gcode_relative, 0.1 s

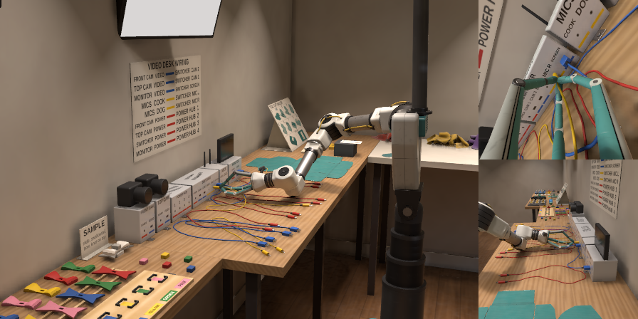R 773 -66 41, 97 1 -25, -25 0 -97, 0, tips 0 -7 199, 5 2 195, -3 4 194. Base. Camera -155 2176 717, 35 -91 -22, -93 -36 0

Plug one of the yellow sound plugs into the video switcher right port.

G91 G1 X0.0 Y0.0 Z0.0 A0.0 B0.0 C0.0 S20.2
